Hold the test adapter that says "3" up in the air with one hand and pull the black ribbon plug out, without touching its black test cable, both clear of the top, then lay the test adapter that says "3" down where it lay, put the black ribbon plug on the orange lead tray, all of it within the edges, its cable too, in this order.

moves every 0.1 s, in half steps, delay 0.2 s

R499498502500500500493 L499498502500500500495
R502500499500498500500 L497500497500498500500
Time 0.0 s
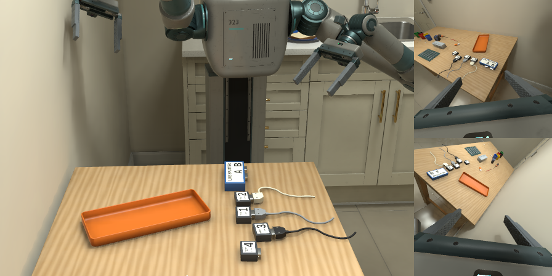C524 R412609675506567426420458456128e461532668 L576639655436559451440500580128e680650717

R505502495499494502487e512492507 L491504488502496499495
R512506484499486504500e523480517 L481512468504490499500
R521508471498478509493e532470527 L469522446505482497495
R530512459497470511500e537466529 L457532425507474496500
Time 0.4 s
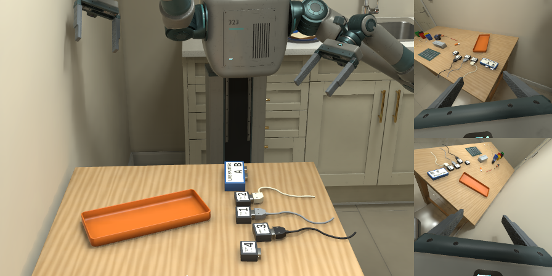C524 R413609674507567426421458455115e462532668 L575639654436559451439500579118e679651716

R538516450495464514494e539468531 L446540407509468495495
R541518443496458516500e537480521 L439544396509466495500
R543518443496456518493 L435544391511464495495
R545518442496456518500 L435546391511462495500
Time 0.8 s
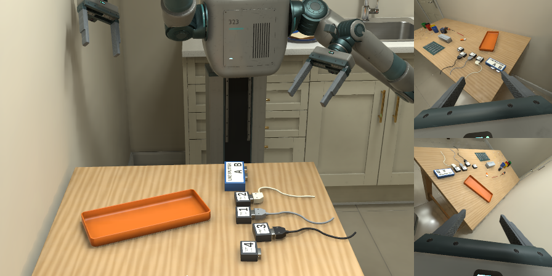C524 R417611669514566426430453445102e466527673 L570644644443562447431498572108e670654704

R546518442495456518493 L437546391511462493495
R545518442494456516500 L437548391509462494500
R545518442494454516494 L437546391509462494494
R545520442494454516500e528516482 L438548392509460495500
